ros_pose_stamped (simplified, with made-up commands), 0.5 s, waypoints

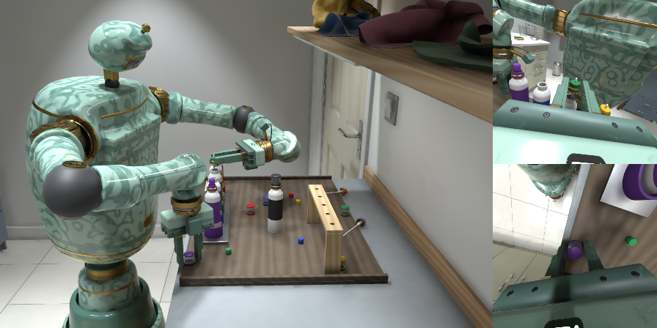R 360 -213 27, 0 0 -100, 71 71 0, 34. L 349 52 182, -83 -56 -5, -56 83 1, 24. Base. Camera 715 -1080 570, -23 92 -32, 97 24 0
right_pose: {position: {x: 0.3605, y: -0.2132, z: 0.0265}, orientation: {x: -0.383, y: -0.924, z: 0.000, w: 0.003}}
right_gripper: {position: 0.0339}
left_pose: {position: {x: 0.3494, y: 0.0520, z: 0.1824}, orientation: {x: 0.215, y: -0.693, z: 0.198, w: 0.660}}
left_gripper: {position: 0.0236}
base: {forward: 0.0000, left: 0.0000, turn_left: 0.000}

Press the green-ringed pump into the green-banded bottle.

right_pose: {position: {x: 0.3604, y: -0.2132, z: 0.0266}, orientation: {x: -0.383, y: -0.924, z: 0.000, w: 0.003}}
left_pose: {position: {x: 0.3499, y: 0.0517, z: 0.1713}, orientation: {x: 0.213, y: -0.695, z: 0.201, w: 0.657}}
left_gripper: {position: 0.0000}
base: {forward: 0.0001, left: 0.0001, turn_left: 0.000}
